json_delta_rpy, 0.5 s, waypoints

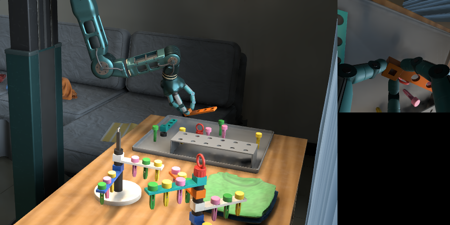R 473 161 89, 49 19 -85, 85 -32 42, 27, tips 0 -21 152, 18 10 152, -20 11 152. Base. Camera 965 -1640 702, -28 90 -32, 95 32 5

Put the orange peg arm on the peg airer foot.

{"arm": {"position": {"x": -2.3, "y": -108.2, "z": 63.1}, "rotation": {"roll": -22.0, "pitch": -20.5, "yaw": 17.4}, "grip": 0.08, "thumb": {"thumb_x": 0.0, "thumb_y": 6.3, "thumb_z": -2.4}, "index": {"index_x": -10.3, "index_y": -5.4, "index_z": -4.5}, "middle": {"middle_x": 11.4, "middle_y": -5.9, "middle_z": -5.0}}, "base": {"forward": 0.1, "left": 0.0, "turn_left": 0.0}}
